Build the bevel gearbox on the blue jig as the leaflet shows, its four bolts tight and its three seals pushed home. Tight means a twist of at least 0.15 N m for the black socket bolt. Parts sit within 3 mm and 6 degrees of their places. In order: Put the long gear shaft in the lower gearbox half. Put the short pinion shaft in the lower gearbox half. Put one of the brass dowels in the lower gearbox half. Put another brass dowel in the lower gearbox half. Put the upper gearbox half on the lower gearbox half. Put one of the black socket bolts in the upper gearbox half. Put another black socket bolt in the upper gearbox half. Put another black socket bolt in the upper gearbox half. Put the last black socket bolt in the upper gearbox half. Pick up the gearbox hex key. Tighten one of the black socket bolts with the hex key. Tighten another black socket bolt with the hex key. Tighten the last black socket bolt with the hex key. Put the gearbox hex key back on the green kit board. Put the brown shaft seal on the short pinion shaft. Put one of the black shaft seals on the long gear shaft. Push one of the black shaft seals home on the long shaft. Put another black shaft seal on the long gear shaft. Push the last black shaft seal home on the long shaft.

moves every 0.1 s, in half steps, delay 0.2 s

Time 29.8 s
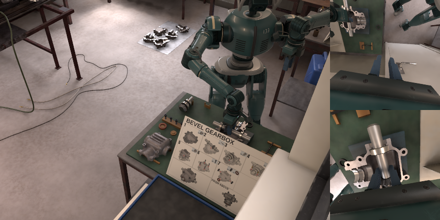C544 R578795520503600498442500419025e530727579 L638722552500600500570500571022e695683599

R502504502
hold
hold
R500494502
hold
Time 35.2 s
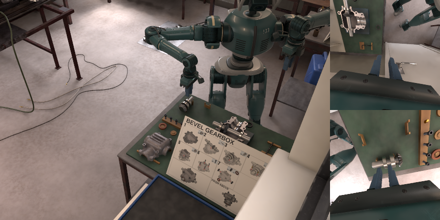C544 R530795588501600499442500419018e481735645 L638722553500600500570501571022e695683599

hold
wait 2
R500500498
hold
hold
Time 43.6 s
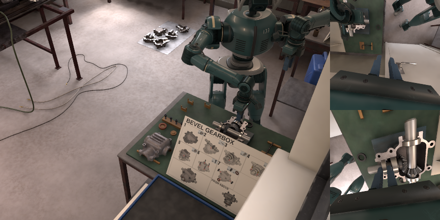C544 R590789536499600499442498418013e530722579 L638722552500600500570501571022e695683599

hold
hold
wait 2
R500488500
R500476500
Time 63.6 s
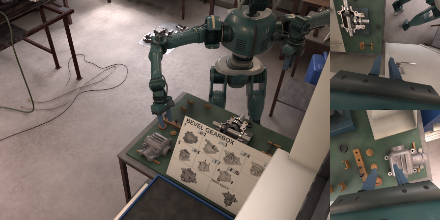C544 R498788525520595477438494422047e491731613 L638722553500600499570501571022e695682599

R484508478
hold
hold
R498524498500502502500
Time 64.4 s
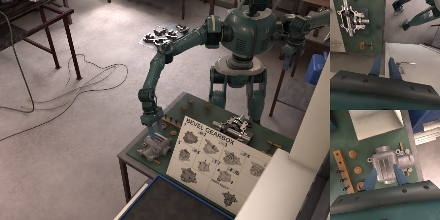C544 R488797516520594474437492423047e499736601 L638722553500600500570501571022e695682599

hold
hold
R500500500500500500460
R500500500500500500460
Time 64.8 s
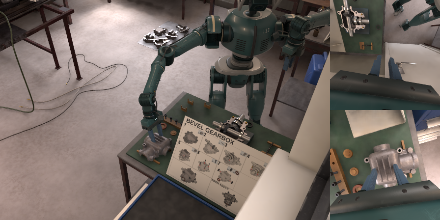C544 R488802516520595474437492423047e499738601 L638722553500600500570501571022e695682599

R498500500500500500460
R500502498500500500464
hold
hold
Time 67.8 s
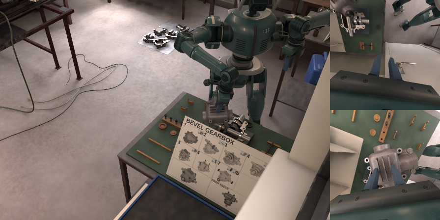C544 R562768531486599508510493599036e524709585 L638722552500600500570500571022e695682599

R566500454497550514500
R552498463496536509500
R529498479497518506500
hold
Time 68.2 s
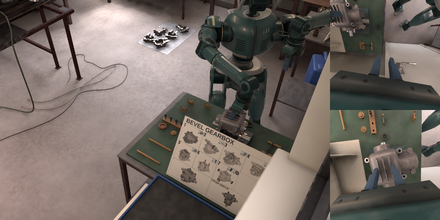C544 R578769520480597514551498586036e550713576 L638722552500600500570500571022e695682599

R496496499500500500500
hold
R500496500
R500496502
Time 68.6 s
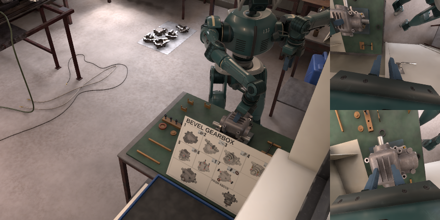C544 R582769517479597515558500581036e558715575 L638722552500600500570500571022e695682599

R490500508
R481506513502500500500
R481516513
R488522508
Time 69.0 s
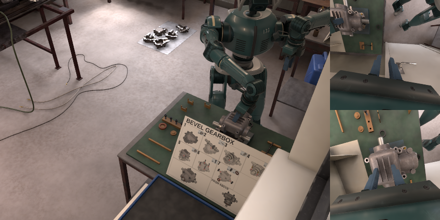C544 R580769518479597515558500581036e556715575 L638722552500600500570501571022e695682599

R495514503
hold
hold
hold
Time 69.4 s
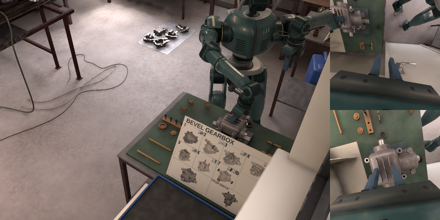C544 R578773519479597515558500581036e552716576 L638722552500600500570500571022e695682599

hold
hold
R502496502
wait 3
R500500502
R500504502
R500506502
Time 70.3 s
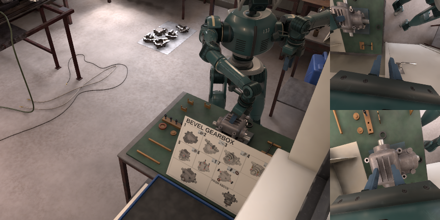C544 R578773519479597515558500581036e552715576 L638722552500600500570500571022e695682599

R500508500
R500508500
R500508500
R502508502
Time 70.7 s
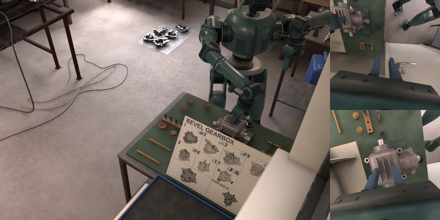C544 R578775519479597515558500581036e551716575 L638722552500600500570500571022e695682599

R502508502
R500508500
R500508500
R500508500
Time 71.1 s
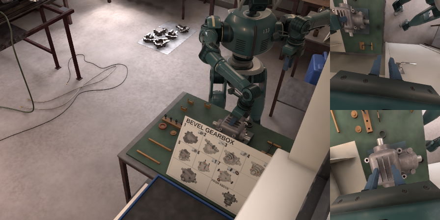C544 R578778520479597515558500581036e551717575 L638722552500600500570500571022e695682599

R500508500
R500504500
R500504500
hold
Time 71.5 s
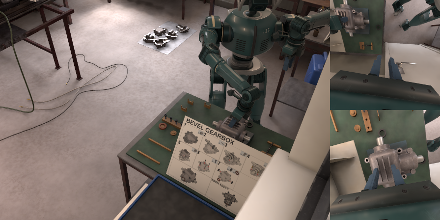C544 R578780519479597515558500581036e551718575 L638722553500600500570501571022e695682599

hold
R500498500
hold
hold
hold
R500496500
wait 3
R500500500500500500510
R500500500500500500509
hold
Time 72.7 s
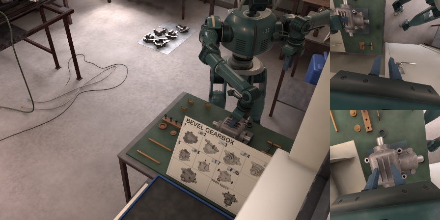C544 R578780519479597515558500581036e551718575 L638722552500600500570501571022e695682599

hold
hold
hold
R500492502
R500482502
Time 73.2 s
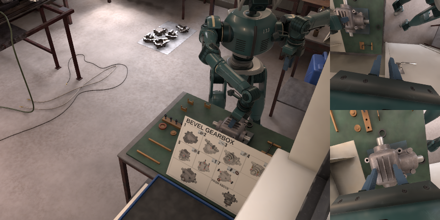C544 R578779519479597515558500581045e551718575 L638722553500600500570501571022e695682599

R500470500
R498464502500496498481
R484474507505474495500
R469492514510448490500
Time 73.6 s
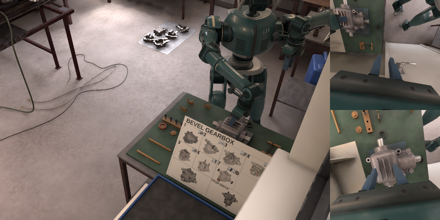C544 R578775520479597515558499581043e551717575 L638722553500600500570501571022e695682599

R460502519511432486500
R459500521511430486500
R462500519511430488500
R462500519511430488500
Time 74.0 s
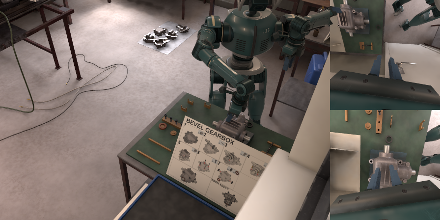C544 R572773523481597514523491597026e543714577 L638722553500600500570501571022e695682599

R462500519511430488500
R460500519511432488500
R460502519511430488500
R462502519511430488500
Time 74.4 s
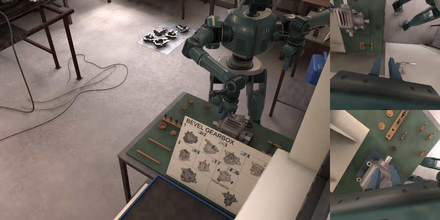C544 R564773527483598512472484595026e531714581 L638722553500600500570501571022e695682599

R462500519510430490500
R461500521508430489500
R460500519508428489500
R460500519508428489500
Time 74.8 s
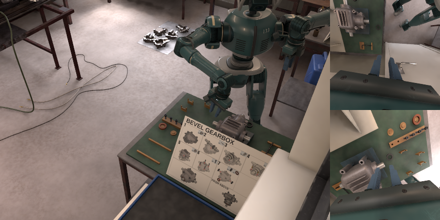C544 R555773531485598511428482567026e521715585 L638722553500600500570501571022e695682599

R462502519508428489500e462500529
R462502519506430491500
R462500519506430491500
R459500521506430491500
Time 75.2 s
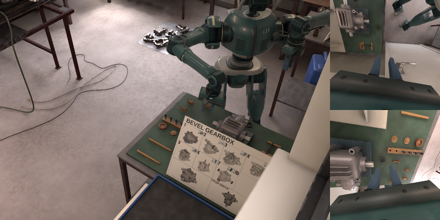C544 R547774535488599509403486522026e512716591 L638722553500600500570501571022e695683599

R459502521506428491500
R462504519506428491500
R462506519505428493500
R462508517504430493500
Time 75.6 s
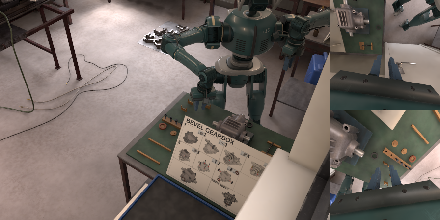C544 R539774539491599507405493470026e504718597 L638722553500600500570501571022e695683599

R464512517504428493500
R464516517504428493500
R466520518503428494500e478506528
R468524516503428494500
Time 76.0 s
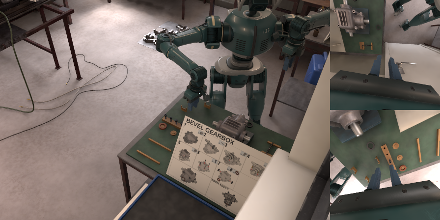C544 R531776543493600505432499427026e498721604 L638722553500600500570501571022e695683599

R473528513503430494500
R475532511501430494500
R478536510501428494500
R482538509501428494500
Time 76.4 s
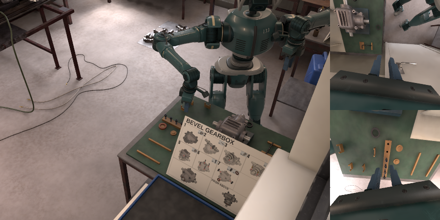C544 R524781546495600503477502403026e493723610 L638722553500600500570501571022e695683599

R487542506501428494500
R491542502499428496500
R495544503499428496500
R497542504499428496500
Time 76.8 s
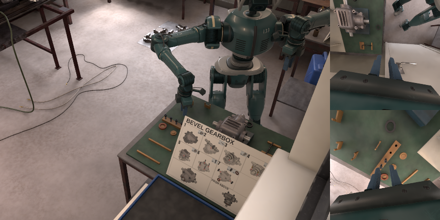C544 R521790547498600502529502404026e490727614 L638722553500600500570501571022e695683599

R498542502498428498500e500506500
R500540500498432498500
R500524498498458498500
R500510500
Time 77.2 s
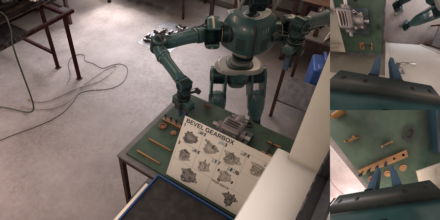C544 R520799548499600500573500432026e489730615 L638722553500600500570501571022e695683599

R500500500500498500500
hold
R500502500
R498516500
R498530500
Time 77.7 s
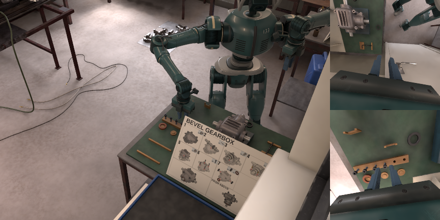C544 R520801548500600499581499442026e489731615 L638722553500600500570501571022e695683599

R500534500
R500528500
R500516500
hold
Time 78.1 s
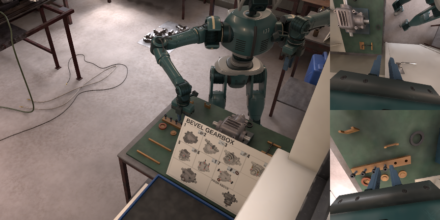C544 R520806548500600500581500442026e490732614 L638722553500600500570501571022e695683599

hold
R500498500500500500475
hold
hold
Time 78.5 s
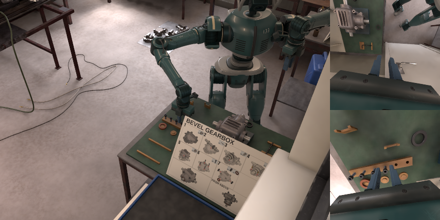C544 R520808548500600500581500442026e490733614 L638722553500600500570501571022e695683599

hold
hold
hold
R500454500
R500408500
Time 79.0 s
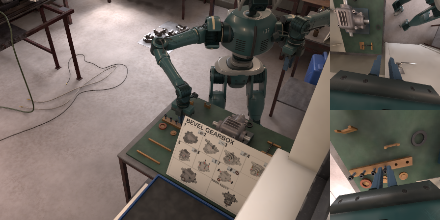C544 R520807548500600500581500442012e490733614 L638722553500600500570501571022e695683599

R500384500
R504386501
R521394498e508464491
R544408492
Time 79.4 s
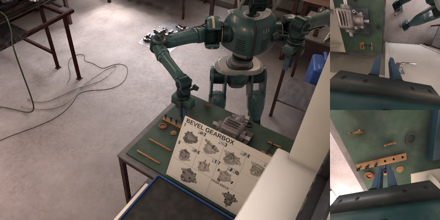C544 R520792548500600499581499442012e489729616 L638722553500600500570501571022e695683599

R574438486
R597470482
R608492478
R612500479
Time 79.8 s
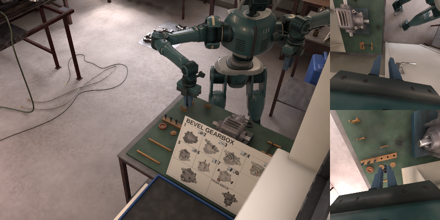C544 R529773546500600499581499442012e492723612 L638722553500600500570501571022e695683599

R612500479e557482438
R612500479e563482439
R612500479e569486440
R608504480e570494444
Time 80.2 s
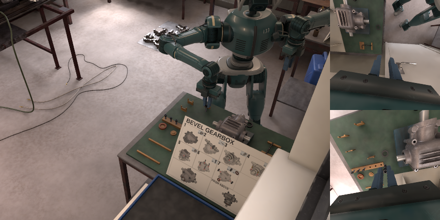C544 R552772542500600500581500442012e503719598 L638722553500600500570500571022e695683599

R587510484e559500457
R562518488e545502470
R532514494
hold
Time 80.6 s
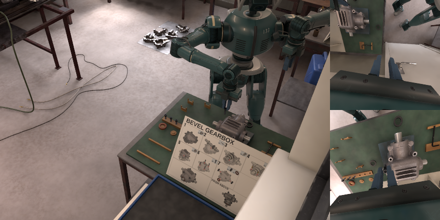C544 R574773538500600500581500442012e517717587 L638722553500600500570501571022e695682599

R500500500
hold
hold
R500504500
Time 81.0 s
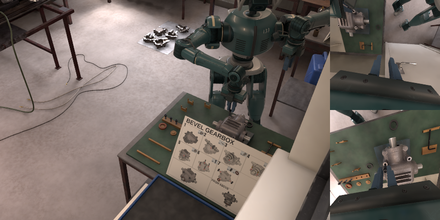C544 R578775537501600500581499442012e520718585 L638722553500600500570501571022e695682599

R498508500
R498512500
R500512500
R500512500
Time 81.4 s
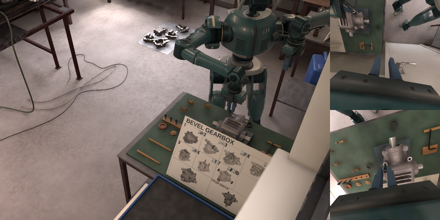C544 R578776537501600500581499442012e520718585 L638722553500600500570501571022e695683599

R500510500
R500510500
R500510500
R500512500
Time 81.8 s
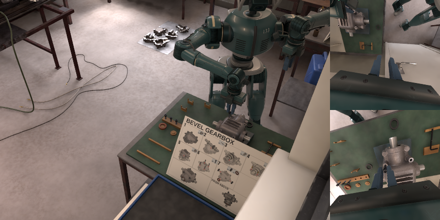C544 R578778537501600500581499442012e520719585 L638722553500600500570501571022e695683599

R500512500
R500512500
R500510500
R500510500
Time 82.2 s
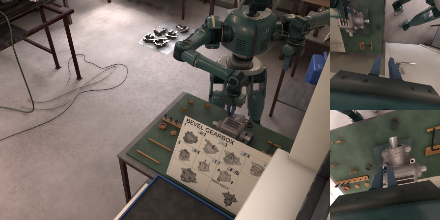C544 R578781537501600500581499442012e520720585 L638722553500600500570501571022e695683599

R500510500
R500512500
R500512500
R500510500
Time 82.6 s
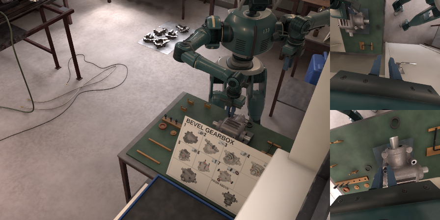C544 R578783537501600500581499442012e520721584 L638722553500600500570501571022e695683599

R500510500
hold
R500500500
hold
hold
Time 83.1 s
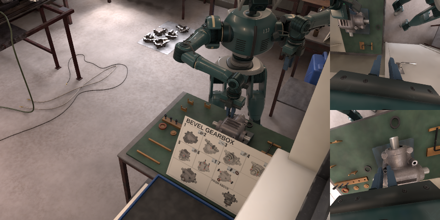C544 R578784537500600499581499442012e520722584 L638722553500600499570501571022e695682599

hold
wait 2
R500500500500500500510
R500500500500500500507
hold
